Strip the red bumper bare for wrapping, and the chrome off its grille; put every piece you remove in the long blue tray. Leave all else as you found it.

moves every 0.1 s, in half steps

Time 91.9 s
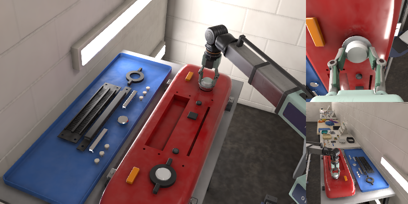C539 R578722566500600500593500462051e591668545

hold
hold
R500496500
hold
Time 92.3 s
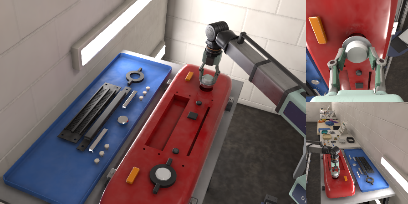C539 R578718566500600500593500462051e591664545

hold
hold
R480484519
R458470537
R430466565
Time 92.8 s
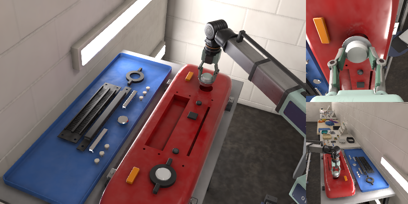C539 R577717567500600500593500462051e588662547

R412476584
R399490597
R394502602
R394512602
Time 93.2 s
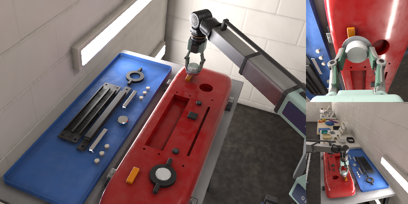C539 R561714583501600500593499462051e574660562

R394518600
R396526600
R397534598
R399546595
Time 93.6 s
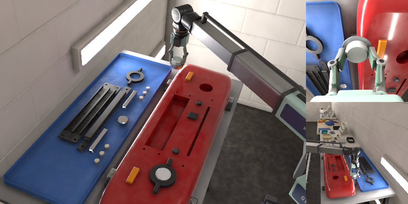C539 R544717599501600500593499462051e557663579

R403558591
R412574584
R423588574
R444594555
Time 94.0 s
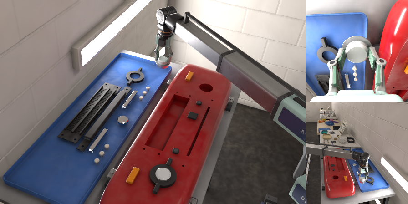C539 R529729613501600500593499462051e543673593

R464588535
R482570516
R493548505
R498528500
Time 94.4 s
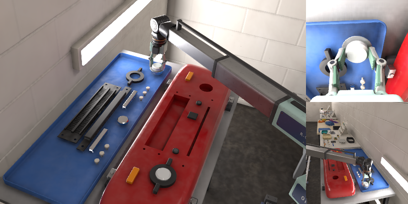C539 R524741618500600500593500462051e538684597

R500514500500500500514
hold
R500502500
hold
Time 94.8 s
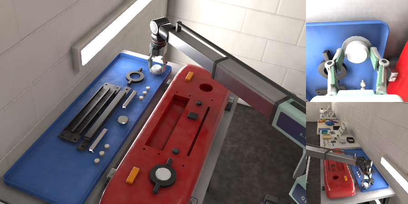C539 R524743618500600500593500462065e538686597

hold
hold
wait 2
R502470498
R507442493
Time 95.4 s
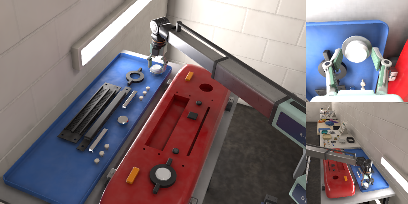C539 R524742618500600500593500462065e538685597

R531418472
R558416448500500500469
R582426427
R592436414
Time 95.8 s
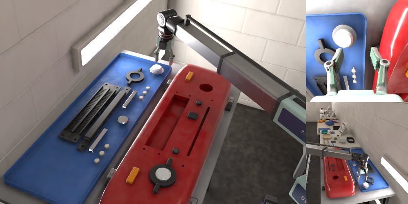C539 R533728610500600500593500462052e545673591

R599448409
R601458407
R603466404
R601478407
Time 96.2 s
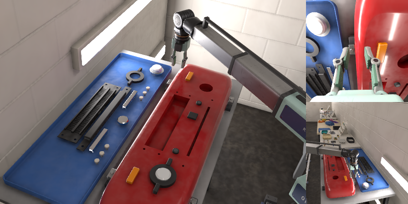C539 R549721594500600501593500462034e561667575

R586494419
R569508437
R542512463
R520510481
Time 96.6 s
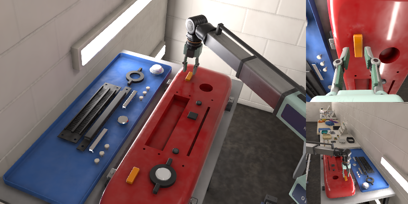C539 R560722585500600501593500462034e573667563

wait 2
R500500500
hold
R500508500
R500526500
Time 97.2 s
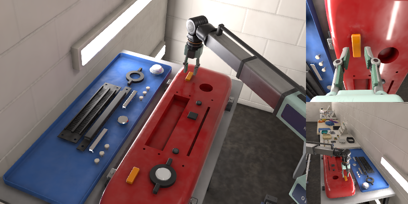C539 R561722584500600500593500462034e574667563

R500538500
R500538500
R500528500
hold
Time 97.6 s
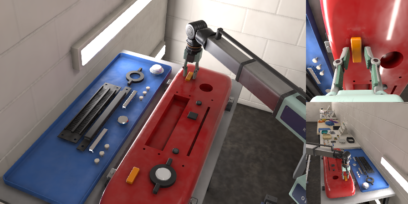C539 R561728584500600500593500462034e574672563

hold
hold
R500500500500498500466
hold
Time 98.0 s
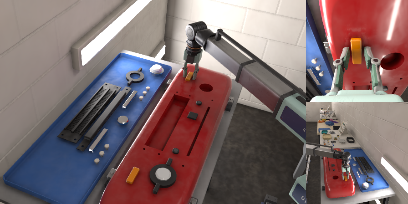C539 R561729584500600500593500463034e574673563

hold
hold
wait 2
R500494500
R500486500
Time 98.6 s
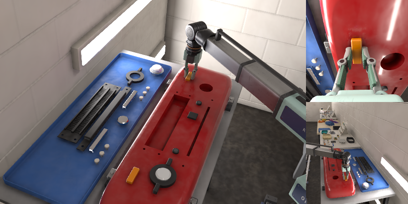C539 R561729584500600500593500463021e574673563

R500472500
R502456500
R500460500
R500472500
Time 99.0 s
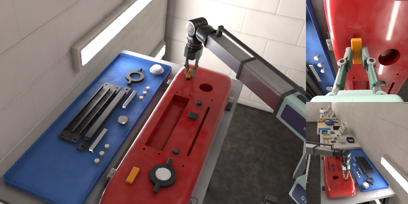C539 R561724584500600500593500463021e574668563

hold
hold
R500500500
hold
R496500500
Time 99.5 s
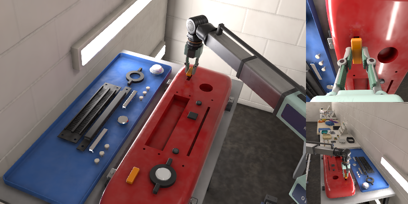C539 R561722584500600500593500463021e574667563

R475494507
R449488514
R418492524
R399504531
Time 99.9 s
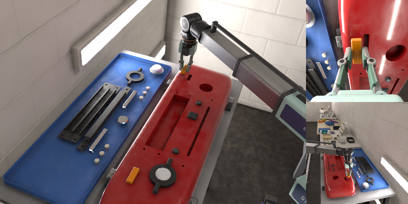C539 R554720586500600500593500463021e568666565

R387520534
R383532535500502502500
R389544534
R395556531
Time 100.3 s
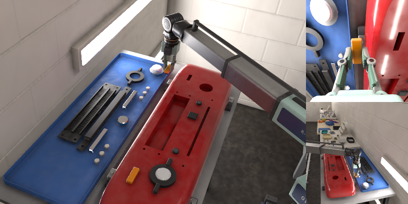C539 R534726592500600500593500462021e551669571

R407574528
R418586524
R442588517
R465580510
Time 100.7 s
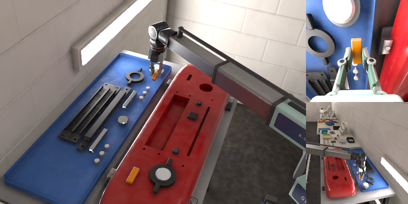C539 R521739596500600500593500462021e537681576

R484560504
R496542500
R498524500500500500500
R500514500500500500513
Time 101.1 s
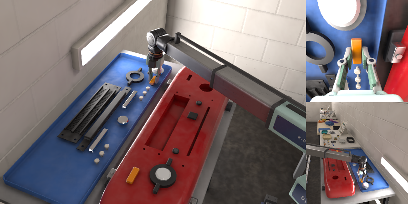C539 R520746596500600500593500462021e536688577

hold
hold
hold
hold
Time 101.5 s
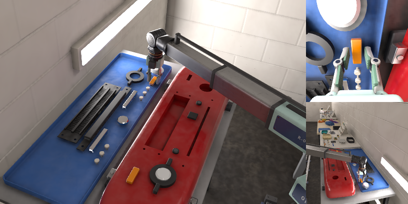C539 R520747596500600500593500462034e536689577

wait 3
R500472500
R503444496
R518416480
R535408457500500500503
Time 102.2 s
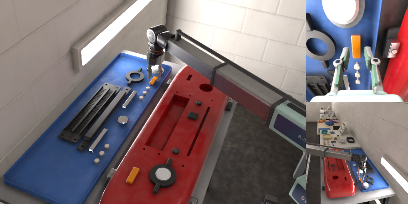C539 R521740596500600500593500462034e536683576

R554416433
R566428417
R573444408
R577456404500500500503
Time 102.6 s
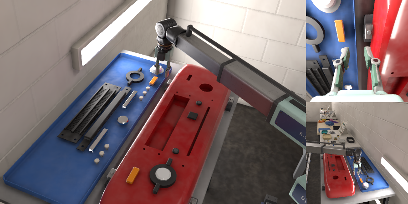C539 R530727584500600500593500462035e546671564

R578464399
R582472397
R582476397
R582480397
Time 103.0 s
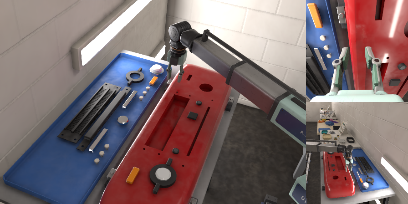C539 R543722567500600501593501462037e559667547

R582486397
R582492397
R583498395
R580502399
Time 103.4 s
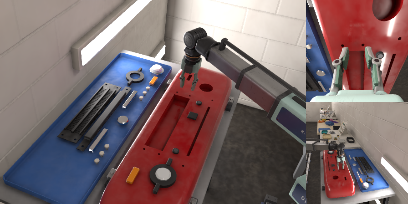C539 R557720550500600501593501462037e572666531

R570512413
R554520433
R533520460
hold
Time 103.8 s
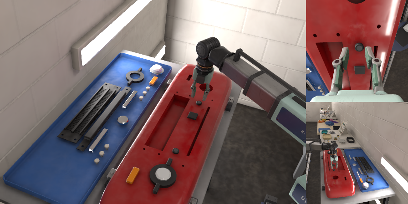C539 R567722538500600501593501462037e582668518

hold
hold
hold
R500514500
R500528500
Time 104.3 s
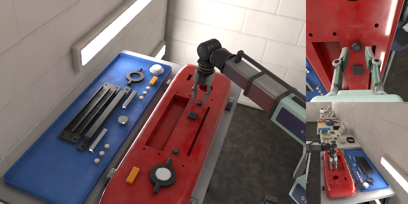C539 R567723537500600500593500462037e583669518

R500536500
R500530500
R500518500500498500500
hold
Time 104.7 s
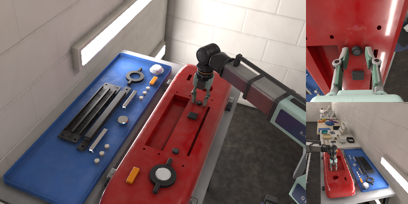C539 R567728537500600500593500462037e583673518

hold
R500502500500500500463
hold
hold
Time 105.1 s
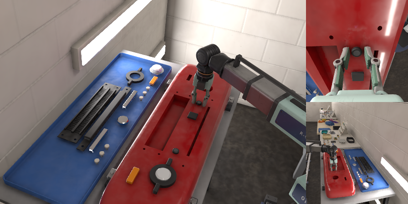C539 R567729537500600500593500463026e583673518

hold
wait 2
R500498498
R500490498
R500480498
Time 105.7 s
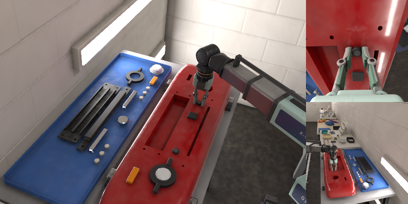C539 R567729537500600500593500463023e583673518

R500458498
R500446500
R500456500
R500474500
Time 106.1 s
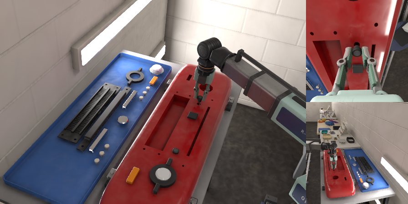C539 R567721537500600500593500463022e583667518

hold
hold
hold
R475490507
R445482513
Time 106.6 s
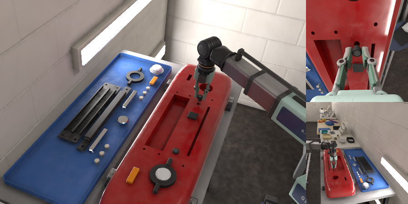C539 R567720537500600500593500463022e582666518

R410482519
R388488524
R376496528
R373504528
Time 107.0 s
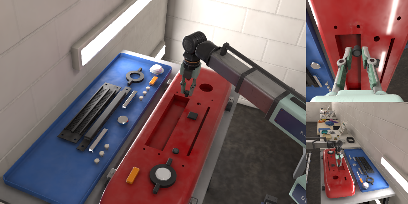C539 R550718541500600500593500463022e567664522

R373510528
R373516528
R373524528
R375532528
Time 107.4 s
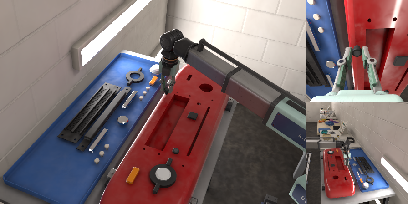C539 R530720545500600500593500463022e547665528

R378544525
R384554525
R396570523500502500500
R410586519
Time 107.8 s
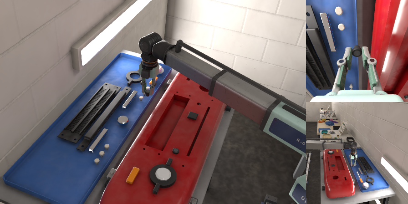C539 R510728550500600500593500463022e529672533

R437590514
R461584509
R482562502
R494544501
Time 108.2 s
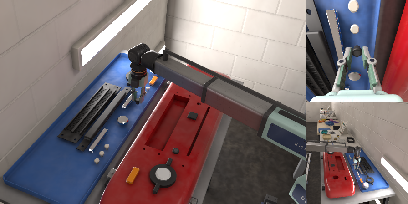C539 R502741552501600500593499462022e521685536

R498524498
R500514500500500500513
R500506500
hold
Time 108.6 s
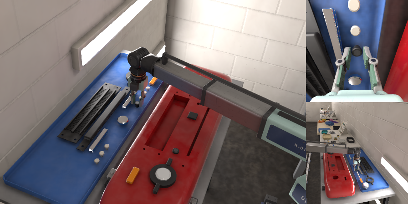C539 R502745551500600500593500462035e521687535

hold
hold
hold
R500472500
R504442498
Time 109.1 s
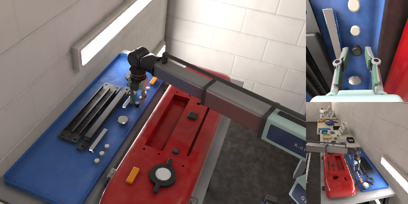C539 R502745551500600500593500462036e521687535

R524414485
R549404470500500500512
R575414454
R591426442
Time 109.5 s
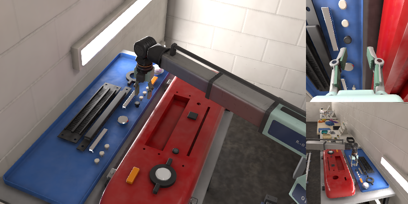C539 R510729547500600500593500462048e527674532

R605446436
R610456432
R614468431
R614474429
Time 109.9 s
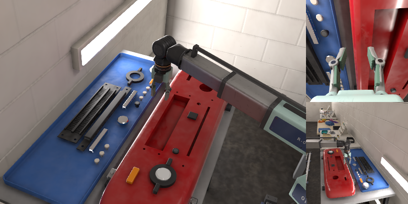C539 R527722536500600500593500462048e544667521

R616480429
R616488427500498500500
R616496427
R614502429
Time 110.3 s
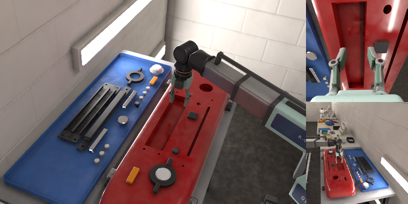C539 R544720525500600500593500463048e562666508

R597514439
R575522454
R545520472
hold
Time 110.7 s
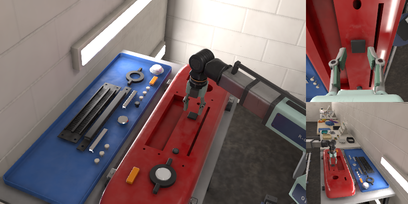C539 R558723516500600500593500463048e576668499

hold
hold
hold
R500516500
R500530500
